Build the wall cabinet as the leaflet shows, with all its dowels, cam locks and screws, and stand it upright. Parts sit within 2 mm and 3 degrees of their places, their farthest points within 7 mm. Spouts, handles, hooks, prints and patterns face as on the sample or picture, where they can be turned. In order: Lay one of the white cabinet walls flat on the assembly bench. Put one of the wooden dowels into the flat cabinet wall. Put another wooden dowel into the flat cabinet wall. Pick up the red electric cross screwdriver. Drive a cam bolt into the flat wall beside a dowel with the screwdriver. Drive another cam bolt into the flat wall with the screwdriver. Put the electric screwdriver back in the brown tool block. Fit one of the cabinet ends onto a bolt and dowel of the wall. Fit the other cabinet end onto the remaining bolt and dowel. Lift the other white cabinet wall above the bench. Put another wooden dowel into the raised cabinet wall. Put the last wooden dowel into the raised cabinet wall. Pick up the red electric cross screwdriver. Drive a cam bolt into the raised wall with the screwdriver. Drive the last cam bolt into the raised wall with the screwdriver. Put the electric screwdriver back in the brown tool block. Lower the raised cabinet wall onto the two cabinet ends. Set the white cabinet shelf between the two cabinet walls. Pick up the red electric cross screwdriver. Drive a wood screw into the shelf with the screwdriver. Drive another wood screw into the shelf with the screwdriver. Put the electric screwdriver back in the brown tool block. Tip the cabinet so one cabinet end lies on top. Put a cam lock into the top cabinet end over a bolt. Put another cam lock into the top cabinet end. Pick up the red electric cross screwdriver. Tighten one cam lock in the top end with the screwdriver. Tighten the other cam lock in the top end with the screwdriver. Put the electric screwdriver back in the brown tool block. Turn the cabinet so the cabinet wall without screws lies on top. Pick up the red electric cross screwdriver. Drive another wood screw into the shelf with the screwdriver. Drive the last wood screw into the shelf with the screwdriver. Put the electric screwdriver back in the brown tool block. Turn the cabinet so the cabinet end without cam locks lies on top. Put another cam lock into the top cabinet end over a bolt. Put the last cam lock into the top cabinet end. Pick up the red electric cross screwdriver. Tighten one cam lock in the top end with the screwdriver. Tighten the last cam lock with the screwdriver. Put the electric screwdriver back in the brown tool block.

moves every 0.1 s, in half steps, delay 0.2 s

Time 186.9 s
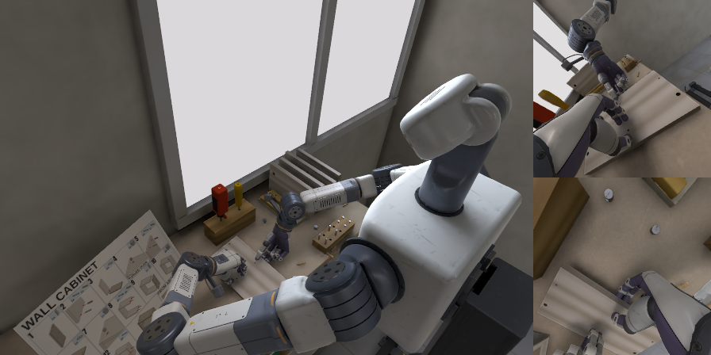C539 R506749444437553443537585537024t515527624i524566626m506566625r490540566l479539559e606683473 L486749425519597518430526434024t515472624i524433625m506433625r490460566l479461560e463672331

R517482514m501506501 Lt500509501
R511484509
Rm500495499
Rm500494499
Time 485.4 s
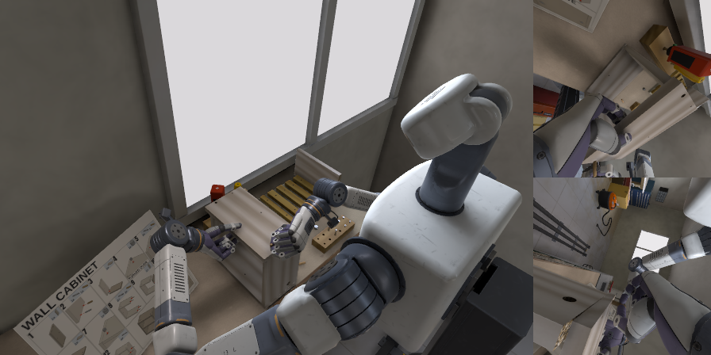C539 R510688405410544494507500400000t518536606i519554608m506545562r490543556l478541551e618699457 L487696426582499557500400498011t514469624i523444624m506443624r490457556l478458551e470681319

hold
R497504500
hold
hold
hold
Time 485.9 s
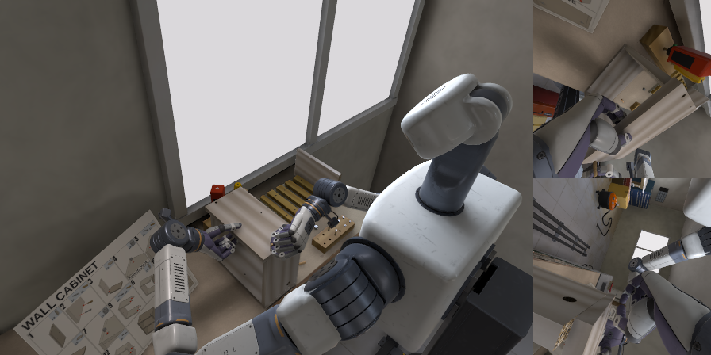C539 R510688406410544494507500400000t518536607i519553608m506545562r490543556l478541551e619699457 L487696426582499557500400498011t514469624i523444624m506443624r490457556l478458551e470681319

R496500501
R496498501
R496496501
R496494501
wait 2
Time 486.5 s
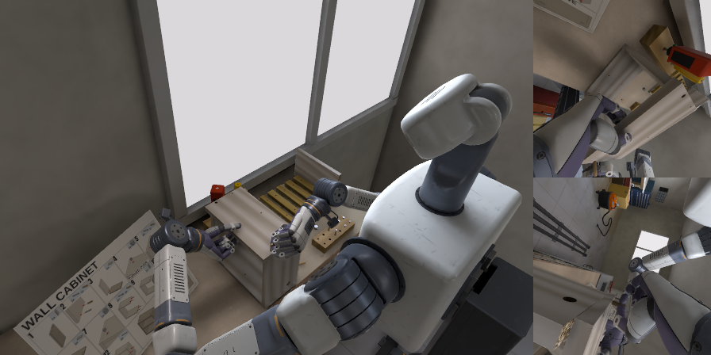C539 R510688406410544494507500400000t518536607i519553608m506545562r490543556l478541551e618699457 L487696426582499557500400498011t514469624i523444624m506443624r490457556l478458551e470681319

hold
R497502500 Li499508497
R497504500t500506497r500501499
R497506500
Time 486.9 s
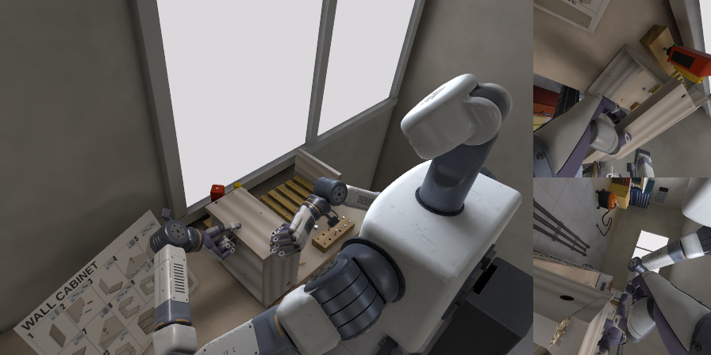C539 R510688406410544494507500400000t518536607i519553608m506545562r490543556l478541551e618699457 L487696426582499557500400498011t514469624i523444624m506443624r490457556l478458551e470681319

R498508501
hold
hold
hold
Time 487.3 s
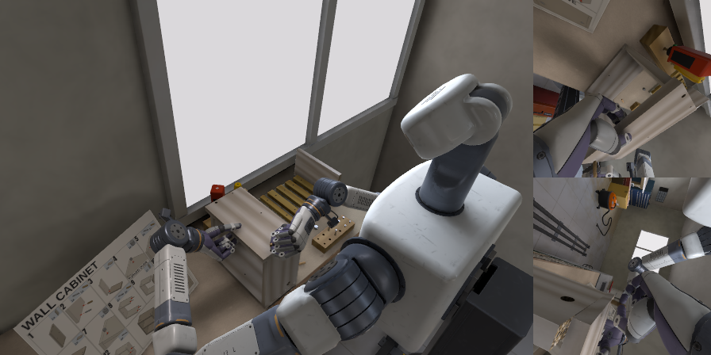C539 R510688405410544494506500400000t517536606i519554608m506545562r490543556l478541551e618699457 L487696426582499557500400498011t514469624i524443625m506443624r490457556l478458551e470681319

hold
R497504500
hold
R497506500
hold
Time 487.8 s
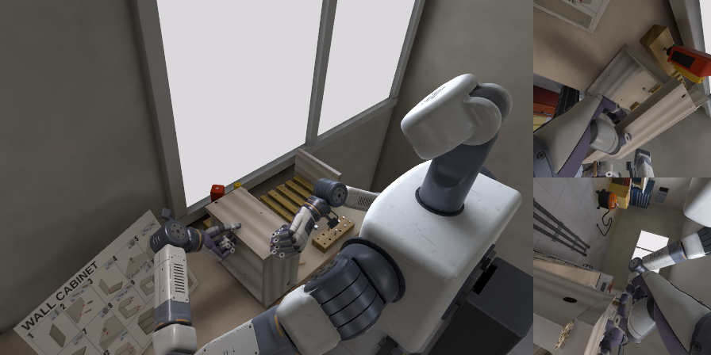C539 R510689405410544494506500400000t517536606i519553608m506545562r490543556l478541551e619699457 L487696426582499557500400498011t514469624i524443625m506443624r490457556l478458551e470681319

R497506500
hold
hold
R496500501
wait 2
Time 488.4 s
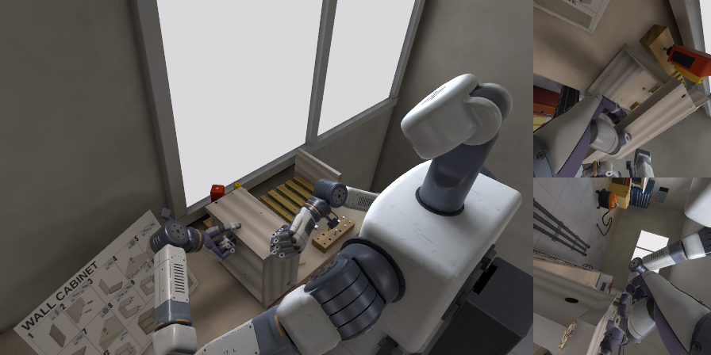C539 R510689406410543494506500400000t517536606i519553608m506545562r490543556l478541551e619699457 L487696426582499557500400498011t514469624i524443625m506443624r490457556l478458551e470681318

hold
Rt501503498i500497498 Lt503469487i498507497m500504498
Rt500501500i500499500
Rt500498500i500502500
Rt500496500i500504500 Li499508497
Rt500494501i500506500
Rt500496500i500504500
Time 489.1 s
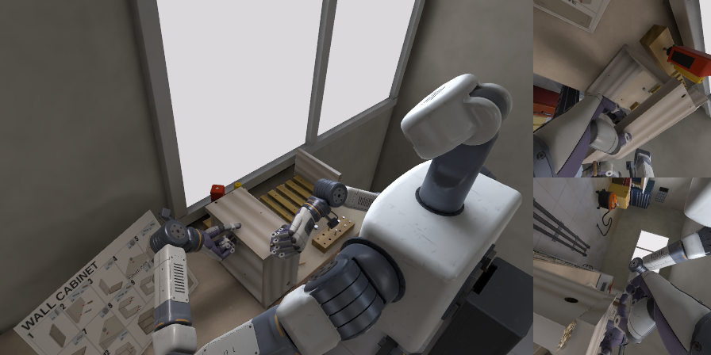C539 R510689406410544494507500400000t517535606i519554608m506545562r490543556l478541551e619699457 L487696426582499557500400498011t514469624i523443624m506443625r490457556l478458551e470681318

Rt500501500i499504500m500499505r500498503l501499504
Rm500498507r500499503l500499503
R498502501m500498507r500498506l501498506
Rm500500506r500499503l500500503
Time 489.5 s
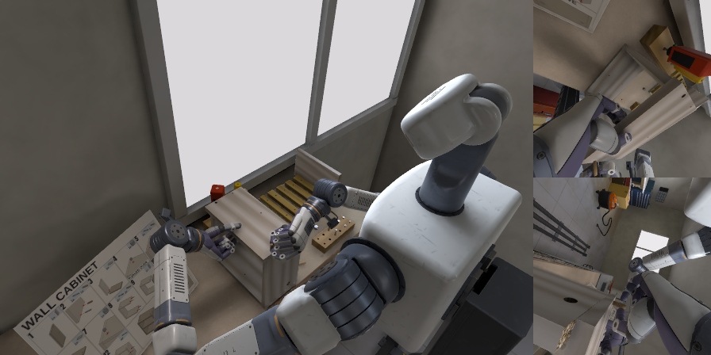C539 R510689405410544494507500400006t517531607i519560608m506545564r490543556l478541552e619699457 L487696426582499557500400498011t514469624i524443625m506443625r490457556l478458551e470681319

Rt501500500m500500505l500500503
Rr500500502l500500502 Li498507498
hold
R496500501r500500502
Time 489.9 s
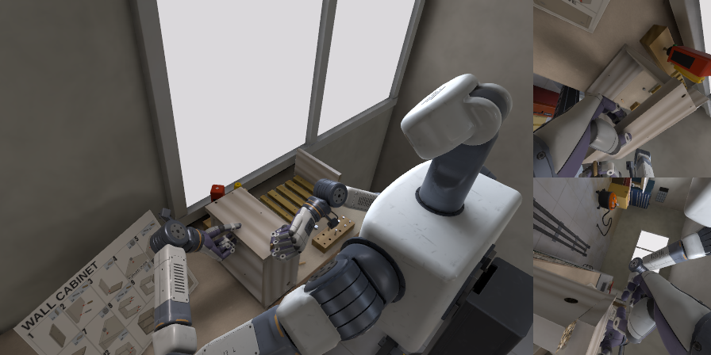C539 R510689405410544494507500400004t517533607i518561608m506544572r490541561l478540557e619699457 L487696426582499557500400498011t514469624i524443625m506443625r490457556l478458551e470681319

R496490501500500487500r500500502l501500501 Li499508497
R493478501501500473500r500500502
R493472501502500462500
R490478501502500459500r500499501
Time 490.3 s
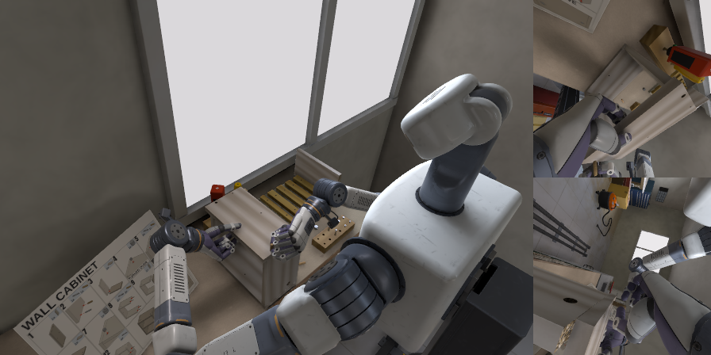C539 R510688405411546494507500400004t518533607i518561608m506543574r490541564l478540559e617698457 L487696426582499557500400498011t514469624i524443625m506443625r490457556l478458551e470681319

R491486502502500459500r500499501 Li498507497
R491494502502500459500
R491500502502500459500
R490502501504500461500
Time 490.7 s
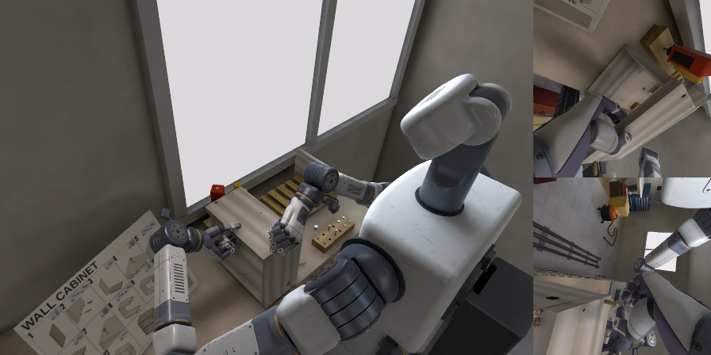C539 R510685406426567495507500400004t518533607i518561608m506543574r490540566l479540559e602693462 L487696426582499557500400498011t514469624i524443625m506443625r490457556l478458551e470681319

R490500501504500461500
R491500502502500462500
R491502502501500470500
R494502502
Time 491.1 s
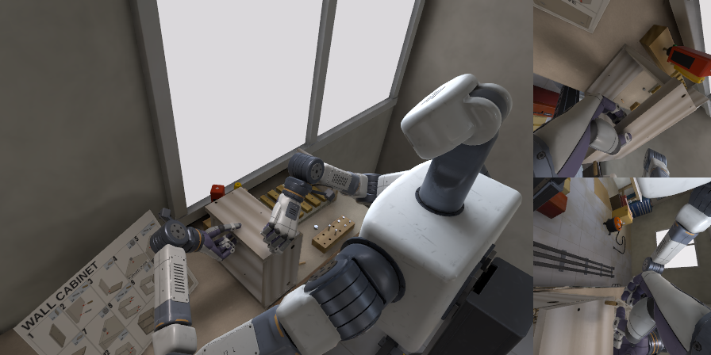C539 R509685406447585497507500400004t518533607i518561608m506543574r490540566l479540559e589686465 L487696426582499557500400498011t514469624i524443625m506443625r490457556l478458551e470681319

hold
hold
hold
Rt500503500i500496500 Lm500504499
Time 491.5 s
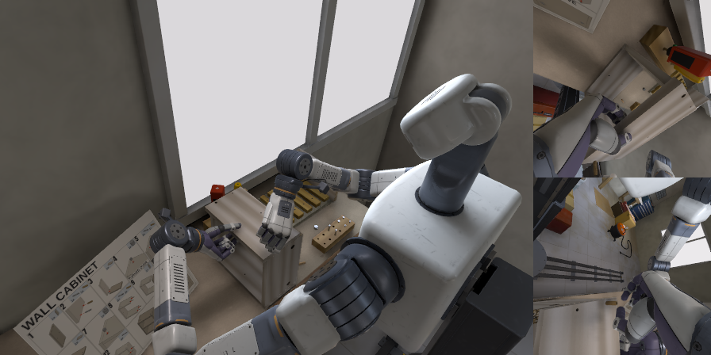C539 R509686406458591497507500400004t518533607i518561608m506543574r490540566l479540559e583683465 L487696426582499557500400498011t514469624i524443625m506443625r490457556l478458551e470681319

Rt500505500i501495500
R497502500i501494500
Ri501494500
Ri500495499
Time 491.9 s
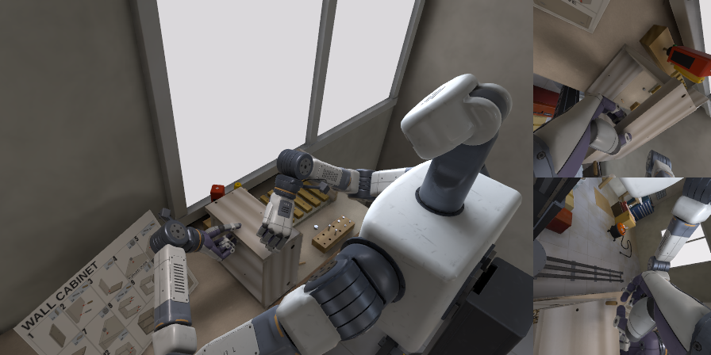C539 R509686406458591497507500400000t518536607i519557608m506543574r490540566l479540559e584683465 L487696426582499557500400498011t514469624i524443625m506443625r490457556l478458551e470681318

Rt500501500i500496499
R497502503t500502500
Rt500504500
R497504503t500505500
Rt500502498i501497498
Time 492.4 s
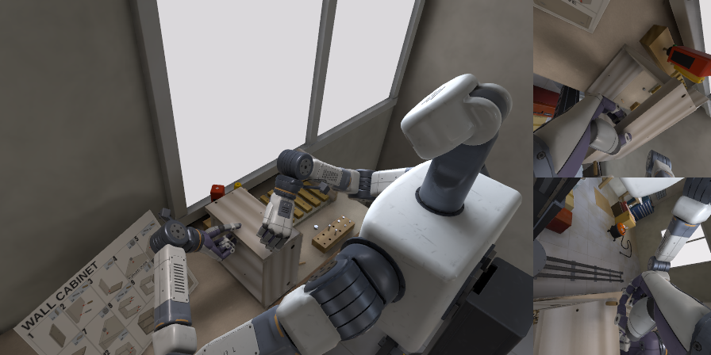C539 R509686406458591497507500400000t518539607i519552608m507543574r490540566l479540559e584683465 L487696426582499557500400498011t514469624i524443625m506443625r490457556l478458551e470681319

Rt500502498m500500498r500501498l500500498
Rm500500497r500500497
Ri500497499m500500497r500500497l500500497
Rm500500497r500500497 Li499507498m499504498
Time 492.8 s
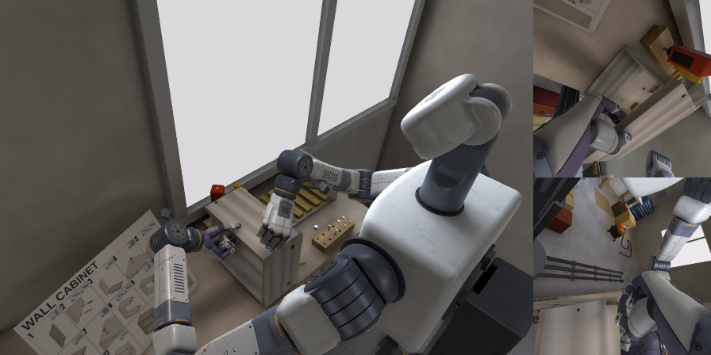C539 R509686406458591497507500400000t518540606i520551607m507543573r490540565l479540558e584683465 L487696426582499557500400498011t514469624i524443625m506443625r490457556l478458551e470681319

R497502500m500500497l500500498
R497506500r500501498
R497510500 Lt504468486
R497512503
R497516503t501504498i501497498
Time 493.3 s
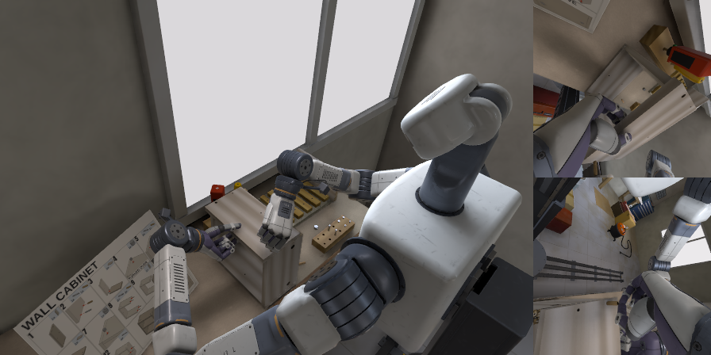C539 R509686406458591497507500400000t517540606i519551608m507544569r490540561l478540555e584683465 L487696426582499557500400498011t514469624i524443625m505443625r490457556l478458551e470681319

R497518503t502509495i502492495
R497520503t502514491i503487491m500501498r500501499l500501499
R498522504t502515491m500500497r500501498l501501498
R498522504m500500497r500501497l501501498
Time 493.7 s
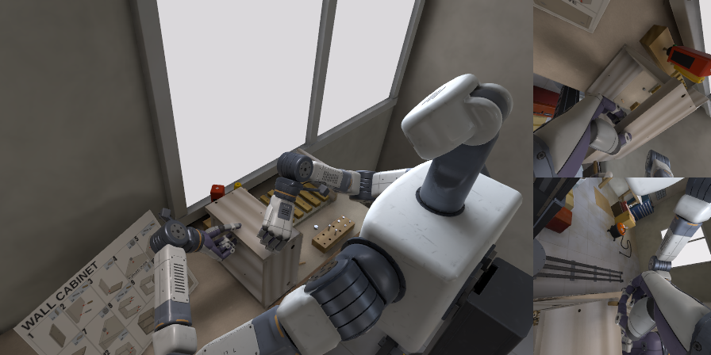C539 R509688406458591497507500400000t518540606i519551606m507543568r490541561l478540555e585684464 L487695426582499557500400498011t515469624i524443625m505443625r490457556l478458551e470681318

Rm500500497l500501498
Ri503486492r499501498l500501498
Rm500501498r499501498
hold
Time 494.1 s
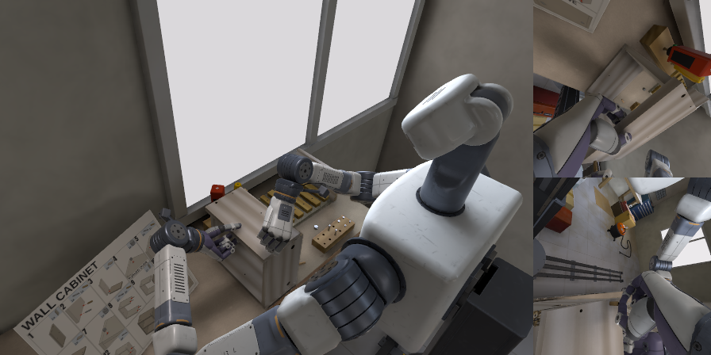C539 R509688405458591497507500400000t518541605i519551606m507544564r490542557l478541552e585684464 L487695426582499557500400498011t515469624i524443625m505443625r490457556l478458551e470681318

Rl500500499
R498520504
R498524504 Lt503468486
R498526504e511514491
R498528504
hold
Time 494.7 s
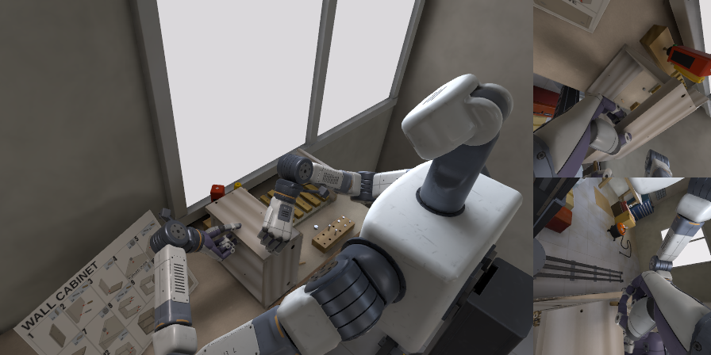C539 R509689405457590497507500400000t518541605i519551606m507545563r490543556l478542551e585685464 L487695426582499557500400498011t515469624i524443625m505443625r490457556l478458551e470681319

hold
R498496507500502497500 L494510499
R497468513497506497500 L497508500
R500458531492516496500 L497504500
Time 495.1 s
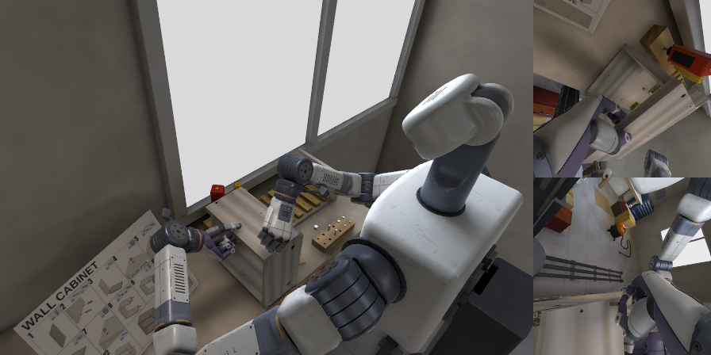C539 R509689405458590497507500400000t518540605i520551606m507545563r490543556l478542551e585685463 L487695426582499557500400498011t515469624i524443625m505443625r490457556l478458551e470681319

R505468550486528496500 L499502498500500500500
R511488564484534493500 L502502499i498508497
R513498565481536493500 L502502499
R511500564482536491500t502516490
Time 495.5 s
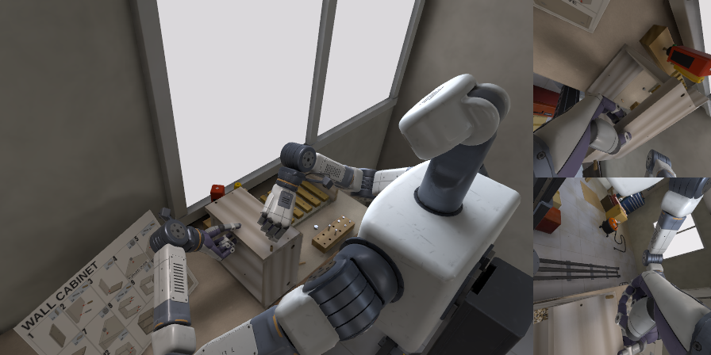C539 R510683412460592497493494400000t517540606i519550607m507545563r490543556l478542551e587684466 L487695426582499557500400498010t515467624i524442626m505441625r490457556l478458551e470681318

R510500565482536491500 Lt503471487i498511496m500507497
R511500564482536491500t502514492i503488492m500501499r500501499l500501499
R511502564481538493500t501508495i501493495m500501497r500501498l500501498
R511502564481536493500t501503497i501498498r500501498
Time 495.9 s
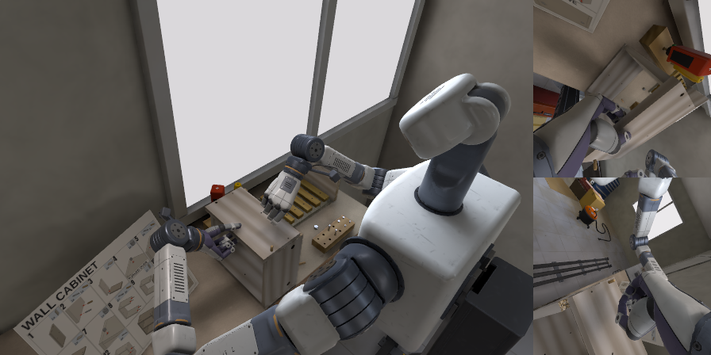C539 R513682425465593494469482407000t517541606i519550607m507545563r490543556l478542551e597686469 L487695426582499557500400498010t515466624i524441626m505441625r490457556l478458551e470680318

R511502564484536493500t500501498i500500499m499500500r500500499l501500500
R511502564482536491500t500500499i499501500m500499504r500499503l501499503e541508499
R510502562482536491500m500499505r500498504l501498504
R510506559482536491500m500499505r500498504l501498504
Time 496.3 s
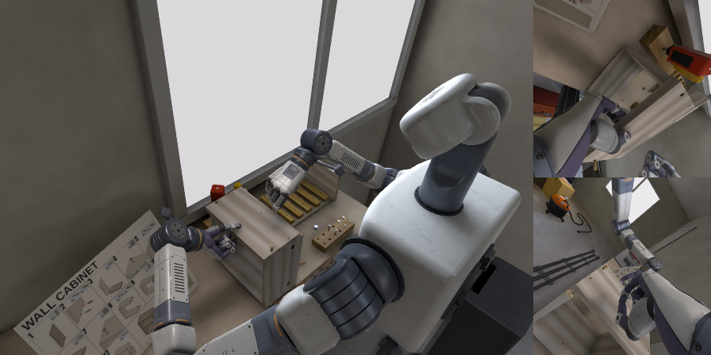C539 R515683437468594491446474420000t517540606i520551607m506546561r490544554l478543549e608687470 L487695426582499557501400498010t515466624i524441626m505441625r490457556l478458551e470680318

R509512555482536491500r500499503
R509522545482536491500m500499502
R505532535482536491500l500500501
R504542523484536493500t500502499i499499499m500500501
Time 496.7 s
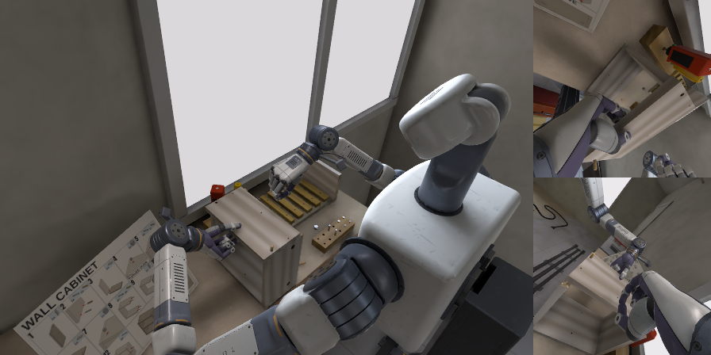C539 R517684449470595486427468440000t517540606i520552607m506544567r490541559l479540554e615688470 L487695426582499557501400498010t515466624i524441626m505441625r490457556l478458551e470681318

R502552514484536493500
R501560510484538493500i500498499
R499564506482538491500
R500564503482536491500
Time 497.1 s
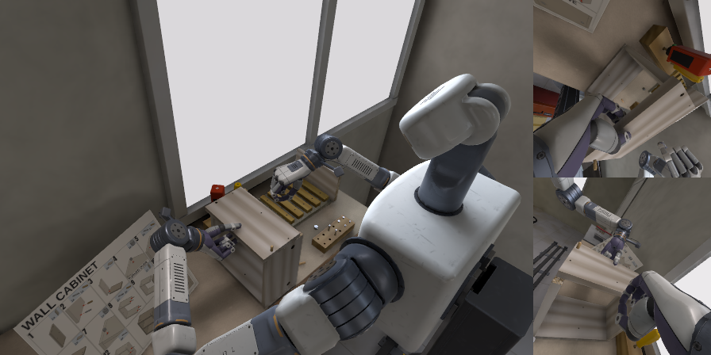C539 R518693453472594482413467464000t517540605i519552607m506544568r490542560l478540554e623692466 L487695426582499557501400498010t515466624i524441626m505441625r490457556l478458551e470681318

R500564503482536491500
R500566503482536491500e520532446
R500566503481536493500
R501564502482536494500
